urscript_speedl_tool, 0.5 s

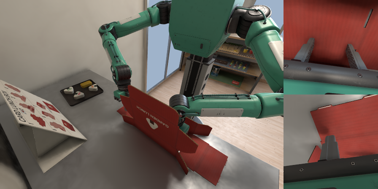R -84 530 550, 5 98 -19, 72 10 69, 0. L 140 555 371, 0 100 0, 73 0 -68, 70. Base. Camera 570, 0 62 79, 100 0 0

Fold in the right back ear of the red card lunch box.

speedl(in_tool([-0.019, -0.160, 0.033, -0.10, -0.24, 0.03]), a=5) # right
rq_move(255) # right
speedl(in_tool([0.000, 0.001, 0.000, 0.00, 0.00, 0.00]), a=5) # left
rq_move(92) # left
set_base([0.000, 0.000, 0.000])
